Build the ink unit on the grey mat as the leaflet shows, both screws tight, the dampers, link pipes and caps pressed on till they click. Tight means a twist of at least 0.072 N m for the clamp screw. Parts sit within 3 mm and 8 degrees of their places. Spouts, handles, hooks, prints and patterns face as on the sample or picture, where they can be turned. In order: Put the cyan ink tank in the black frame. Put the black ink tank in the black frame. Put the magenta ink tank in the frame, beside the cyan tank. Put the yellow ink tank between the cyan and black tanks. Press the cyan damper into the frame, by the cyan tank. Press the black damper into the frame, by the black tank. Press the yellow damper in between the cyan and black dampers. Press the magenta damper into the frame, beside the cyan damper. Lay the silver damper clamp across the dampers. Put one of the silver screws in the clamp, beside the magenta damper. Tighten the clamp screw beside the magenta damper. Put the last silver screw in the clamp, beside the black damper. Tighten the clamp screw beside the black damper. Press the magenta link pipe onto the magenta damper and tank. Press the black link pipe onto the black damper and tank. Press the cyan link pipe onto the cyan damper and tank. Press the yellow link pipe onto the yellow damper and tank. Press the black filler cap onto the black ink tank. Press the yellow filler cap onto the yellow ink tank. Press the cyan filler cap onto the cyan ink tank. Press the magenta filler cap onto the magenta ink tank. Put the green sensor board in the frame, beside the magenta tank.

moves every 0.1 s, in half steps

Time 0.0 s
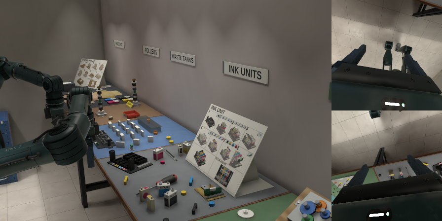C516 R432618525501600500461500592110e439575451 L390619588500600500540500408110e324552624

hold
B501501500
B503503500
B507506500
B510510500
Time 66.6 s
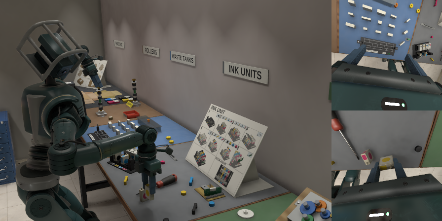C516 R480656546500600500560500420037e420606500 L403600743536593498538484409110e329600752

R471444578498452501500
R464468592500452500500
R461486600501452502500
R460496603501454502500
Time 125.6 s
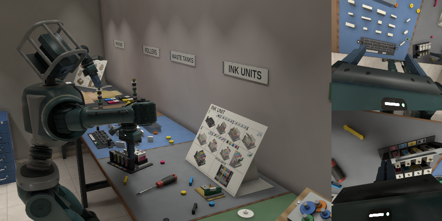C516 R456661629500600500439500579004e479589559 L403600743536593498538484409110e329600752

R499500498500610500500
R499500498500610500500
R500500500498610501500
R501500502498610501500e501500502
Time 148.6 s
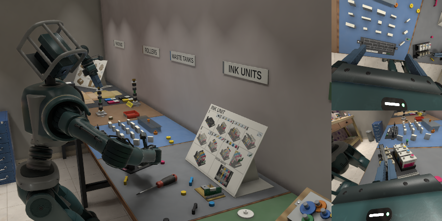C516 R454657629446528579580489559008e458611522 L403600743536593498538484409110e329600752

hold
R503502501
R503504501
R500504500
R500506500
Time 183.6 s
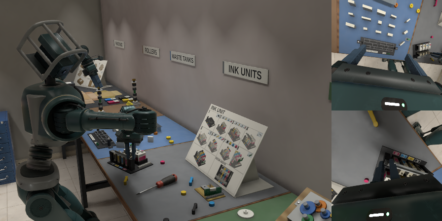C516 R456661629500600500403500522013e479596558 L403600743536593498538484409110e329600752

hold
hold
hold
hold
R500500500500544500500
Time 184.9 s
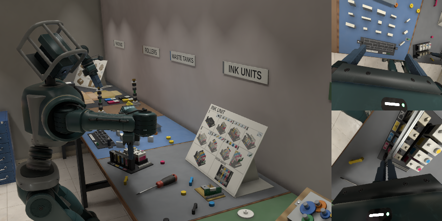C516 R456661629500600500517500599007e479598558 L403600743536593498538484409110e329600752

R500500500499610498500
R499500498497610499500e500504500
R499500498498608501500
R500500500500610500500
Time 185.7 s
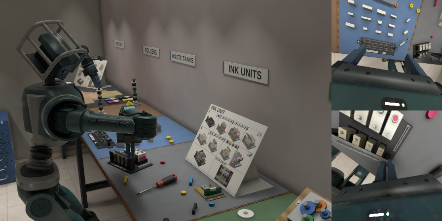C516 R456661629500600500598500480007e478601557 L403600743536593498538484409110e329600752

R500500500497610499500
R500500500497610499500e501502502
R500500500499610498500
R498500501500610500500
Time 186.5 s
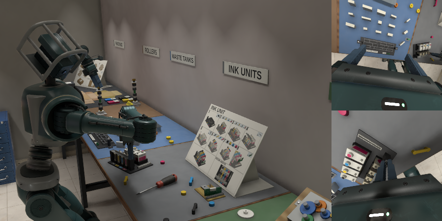C516 R456661629500600500508500400007e478604557 L403600743536593498538484409110e329600752

hold
hold
hold
R500502500500510500500
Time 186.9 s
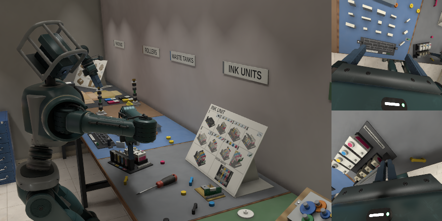C516 R456661629500600500524500403007e478604557 L403600743536593498538484409110e329600752

R500504500500520500500
R500506500500524500500
R500506500500522500500
R500508500500516500500
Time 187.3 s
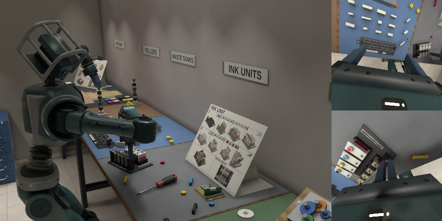C516 R456661629500600500510500401007e478604557 L403600743536593498538484409110e329600752

hold
hold
R500502500
R500500500499502503510
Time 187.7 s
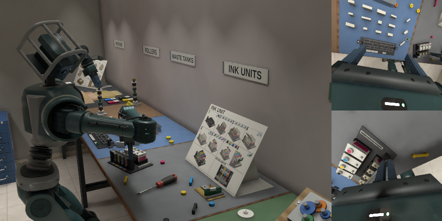C516 R456661629500600500507500400007e478604557 L403600743536593498538484409110e329600752

R500498500499502503509
R500498500500500500500
hold
R500498500
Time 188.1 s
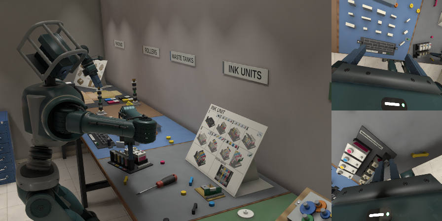C516 R456661629500600500507500400016e478604557 L403600743536593498538484409110e329600752

R504488498500498500500
R514478492500494500500e499478487
R542480477500482500500
R570488461500468500500
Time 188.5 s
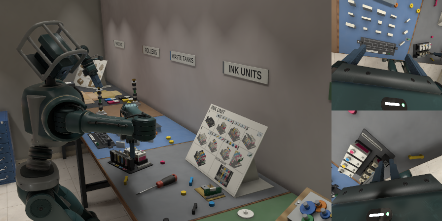C516 R460658626500600500513500401016e477601553 L403600743536593498538483409110e329600752

R588498451502460499500
R593504448502460499504
R595506448500458500500
R595506448500458500500
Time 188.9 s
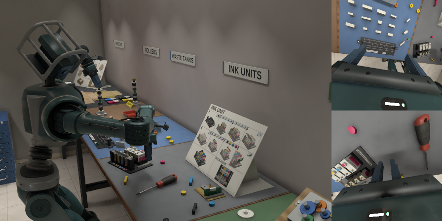C516 R479658616499600500541500409020e472600541 L403599743536593498538484409110e329600752

R597506447499456498500
R595506448501456497500
R595508448501458497500
R595508448499458498500
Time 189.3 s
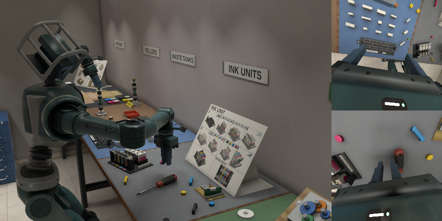C516 R499659604500600500567501426020e469600535 L403600743536593498538484409110e329600752

R595506448499456498500e499494498
R595506448499456498500e506492508
R595506448501458497500
R596506449502458499500
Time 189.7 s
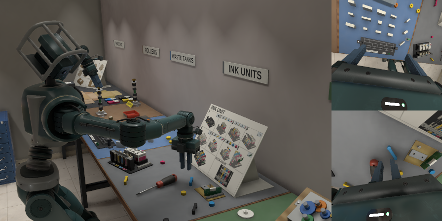C516 R519660593500600500587500450020e470600536 L403600743536593498538484409110e329600752

R592506451500458500500
R585506454499460498500
R567504464499468498500
R548504475499478498500
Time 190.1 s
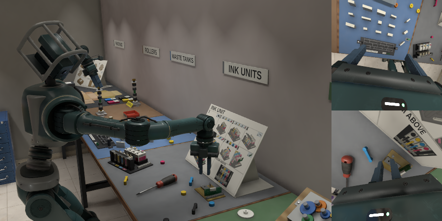C516 R537662583499600500597501475020e473601543 L403600743536593498538484409110e329600752

R526502489499488498500
hold
hold
hold
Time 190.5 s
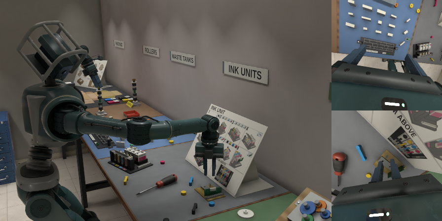C516 R540662581500600500598500480020e474601545 L403600743536593498538484409110e329600752

R500514500
R501528502
R501540502
R501542502
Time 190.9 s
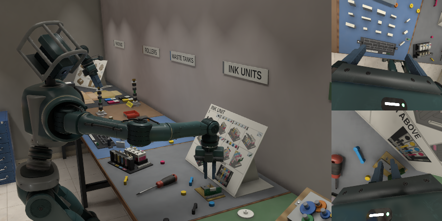C516 R540667581500600500598500480020e475603546 L403600743536593498538484409110e329600752

R500536500
R500526500
R500512500
R500504500
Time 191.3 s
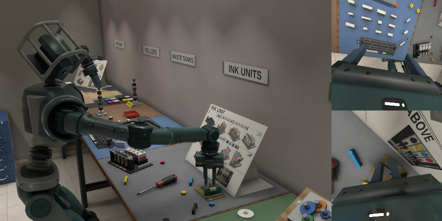C516 R540673582500600500598500480020e475605547 L403600743536593498538484409110e329600752

hold
R500500500502500499480
hold
hold
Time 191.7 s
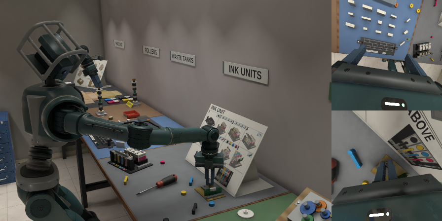C516 R540673582500600501598500480008e475605546 L403600743536593498538484409110e329600752

hold
hold
hold
R500480500500498500500
R498458501500490500500
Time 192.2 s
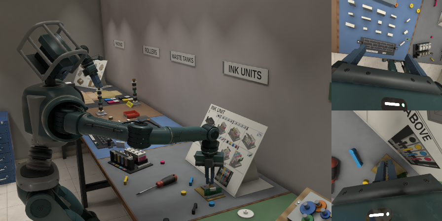C516 R540670582500600501598500482008e474605546 L403600743536593498538484409110e329600752

R488434507500466500500
R475422518500444500500
R452428534498430501500
R431444546498426501500
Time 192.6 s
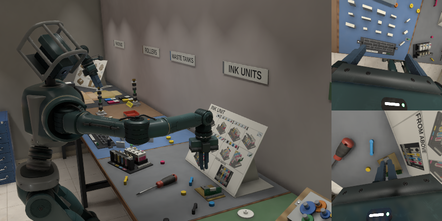C516 R532655587500600500597500524008e473599542 L403600743536593498538484409110e329600752

R417468556501424502500
R412484558501424502500
R408496560499424503500e496492491
R407500562499426503500
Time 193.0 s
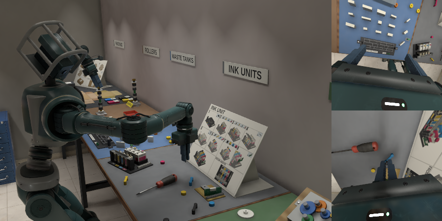C516 R514652599500600499570500572008e471597538 L403599743536593498538484409110e329600752

R407502562501426502500
R409502562501424502500
R411500561501424502500
R409500562501424502500
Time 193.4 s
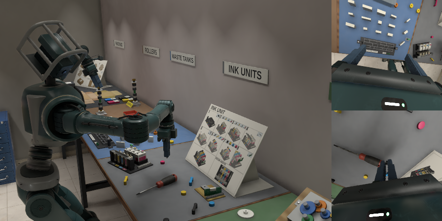C516 R495652612500600499521501598008e472597540 L403600743536593498538484409110e329600752

R409500562501426502500
R409500562501426502500e520494546
R411500561500426500500
R410500559500424500500
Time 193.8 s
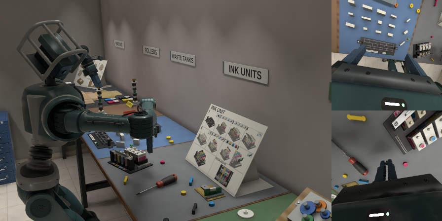C516 R476652625501600499466501594008e476597549 L403600743536593498538484409110e329600752

R410500559498424501500
R411500561501424502500
R411500561501426502500
R411500561500426500500
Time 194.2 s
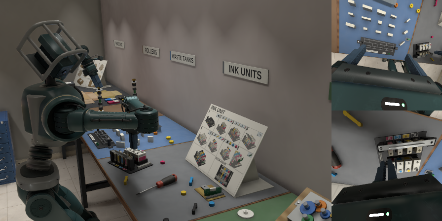C516 R456652638501600498421502562008e480597565 L403600743536593498538484409110e329600752

R411500561500426500500
R411500561500424500500e500494600
R416504557501428502500
R422506552501434502500
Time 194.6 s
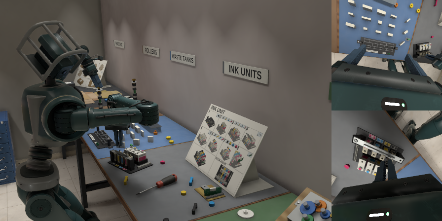C516 R438652651502600499401502512008e480597587 L403600743536593498538484409110e329600752

R440512542503446501500
R460516528502462499500
R481512512500480500500
hold
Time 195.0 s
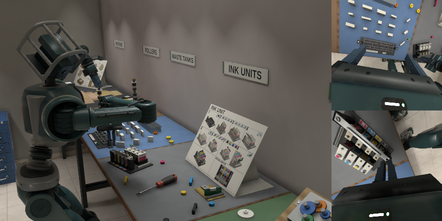C516 R430655656502600499401502487008e477598598 L403600743536593498538484409110e329600752

R500500500
hold
R500502500
R500512500
R498520501
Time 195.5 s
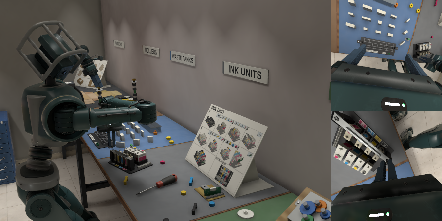C516 R430657656502600499401502488008e477599598 L403600743536593498538484409110e329600752

R498516501
hold
hold
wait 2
R501502502
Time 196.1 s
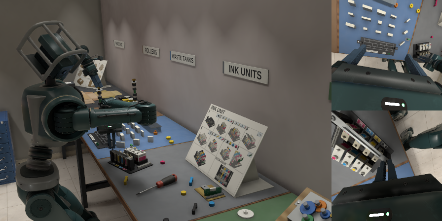C516 R430658656502600499401502488008e477600598 L403600743536593498538484409110e329600752

R503504501
R503506501
R500506500
R500508500
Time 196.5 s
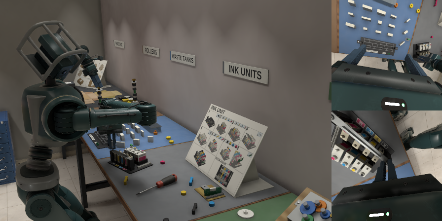C516 R430659656502600499401502488008e477601598 L403600743536593498538484409110e329600752

R500506500
R500504500
hold
hold
hold
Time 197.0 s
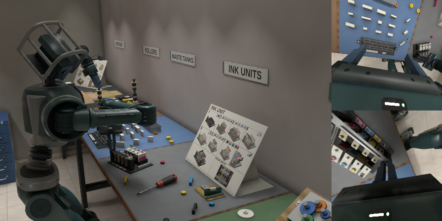C516 R431660656502600499401502488008e477601598 L403600743536593498538484409110e329600752

R500504500
R500506500502500499510
R500504500502500499507
hold
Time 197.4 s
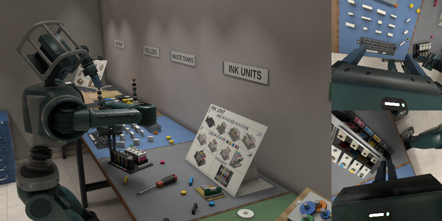C516 R430661656502600500401502488008e477602598 L403600743536593498538484409110e329600752

hold
R500500500
hold
hold
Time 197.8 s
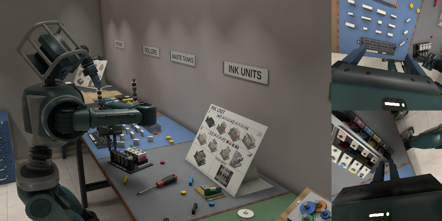C516 R430661656502600500401502488015e477602598 L403600743536593498538484409110e329600752

hold
hold
R500500500499500503500
R500498500500500504500
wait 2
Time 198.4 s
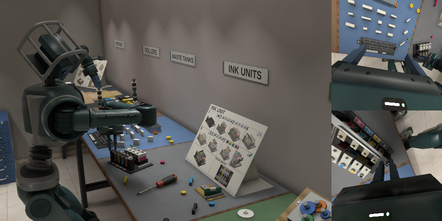C516 R431660656500600500401500488015e477602597 L403600743536593498538484409110e329600752

R498500501
hold
R500500500500500500493
hold
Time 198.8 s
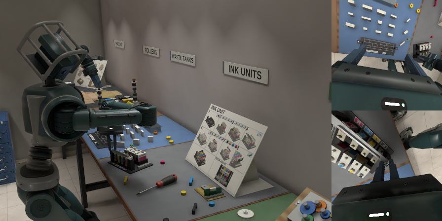C516 R430660656500600500401500488010e477602598 L403600743536593498538484409110e329600752

hold
R500500500500500500497
hold
hold
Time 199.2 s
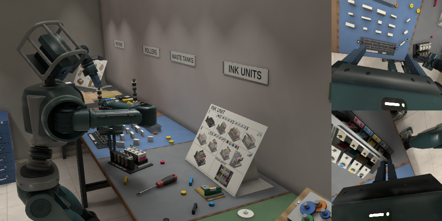C516 R430660656500600500401500488007e477602598 L403600743536593498538484409110e329600752

R500502500500508500500
R500502500500546500500
R500502500498586501500
R500502500498606501500
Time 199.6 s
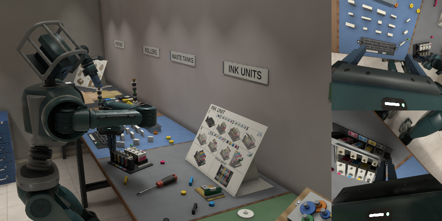C516 R430660656500600500404500529007e477603597 L403600743536593498538484409110e329600752

R500502500500610500500
R500502500500610500500
R498502501498610501500
R498502501498610501500
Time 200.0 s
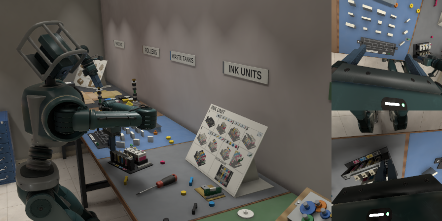C516 R431661656500600500454500589007e477605597 L403600743536593498538484409110e329600752

R498502501500610500500
R498502501500612500500
R498502501500612500500
R498502501500610500500
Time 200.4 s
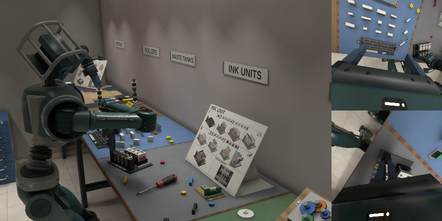C516 R430661656500600500533500594007e477607597 L403600743536593498538484409110e329600752

R500502500498608501500
R500502500498610501500
R500502500500610500500
R500502500500610500500
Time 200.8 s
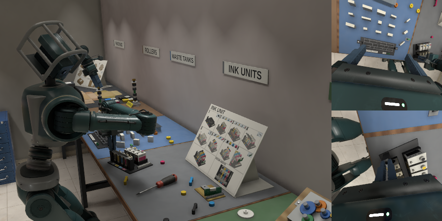C516 R430661656500600500591500542007e476610597 L403600743536593498538484409110e329600752

R501502502498610501500
R501502502498610501500
R501502502499610498500
R500502500499610498500
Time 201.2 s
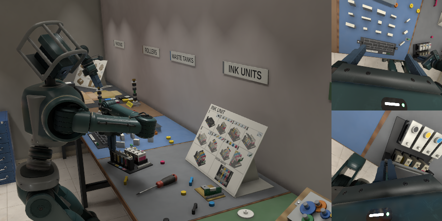C516 R430661656500600500593500464007e476613597 L403600743536593498538484409110e329600752

R500502500500610500500
R500502500498610501500
R502502499498610501500e501498497
R502502499498610501500
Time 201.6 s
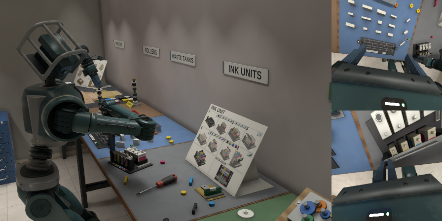C516 R430661656500600500538500408007e475616597 L403599743536593498538484409110e329600752

R502502499499610498500
R500502500497610499500
R500502500498604501500
R500502500500566500500
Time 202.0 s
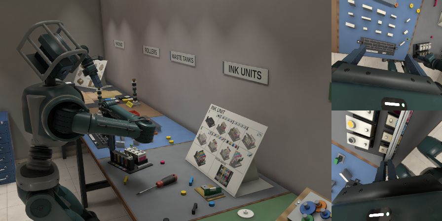C516 R430661656500600500465500406007e474618597 L403600743536593498538484409110e329600752

R500502500500524500500
hold
hold
R502502499500500500508
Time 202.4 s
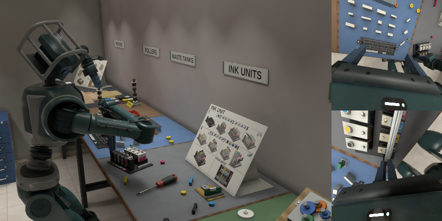C516 R430661656500600500460500408007e474619596 L403600743536593498538484409110e329600752

R502500499500492500500
R502500499500454500500
R500500500500414500500
R500500500500394500500
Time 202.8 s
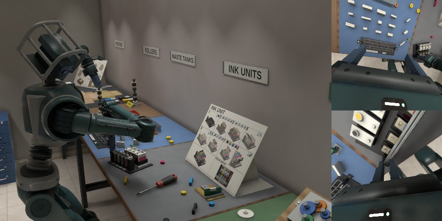C516 R430661656500600500501500400015e475617596 L403600743536593498538484409110e329600752

R500500500502390499500
R500500500502390499500
R500498500502390499500
R500500500500390500500
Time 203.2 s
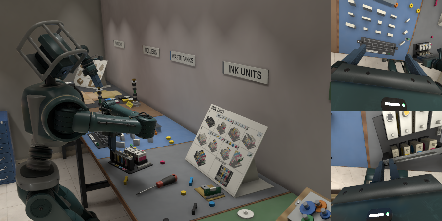C516 R431661656500600500573500431015e476613597 L403600743536593498538484409110e329600752

R500500500500390500500
R500500500501390502500
R500500500501390502500
R500500500502390499500
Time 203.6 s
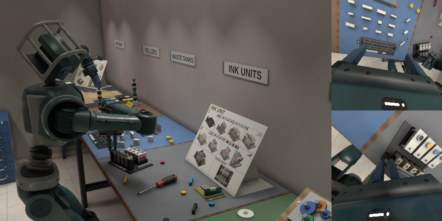C516 R431661656500600500600500505015e476610597 L403600743536593498538484409110e329600752

R500500500502390499500
R500500500500390500500
R500500500501390502500
R500500500501390502500
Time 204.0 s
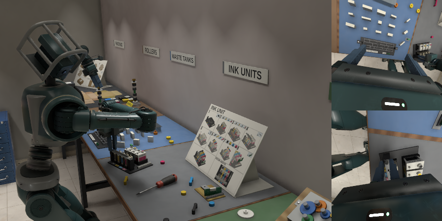C516 R430661656500600500565500576015e477607597 L403600743536593498538484409110e329600752

R500500500502390499500
R498500501502390499500
R500500500500390500500
R500500500500390500500
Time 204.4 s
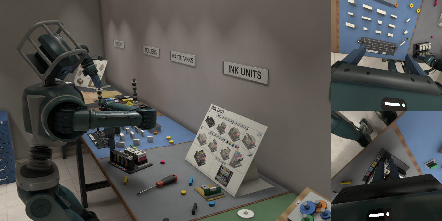C516 R430661656500600500491500600015e477605597 L403600743536593498538484409110e329600752

R500500500501390502500
R500500500501390502500
R502500499502390499500
R500500500502390499500
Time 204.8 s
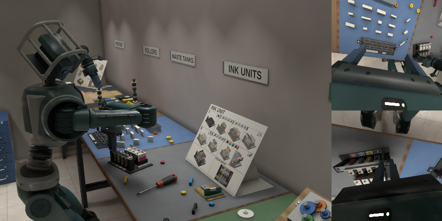C516 R430661656500600500422500562015e477603597 L403600743536593498538484409110e329600752

R500500500500390500500
R500500500500390500500
R500500500500396500500
R500500500500434500500
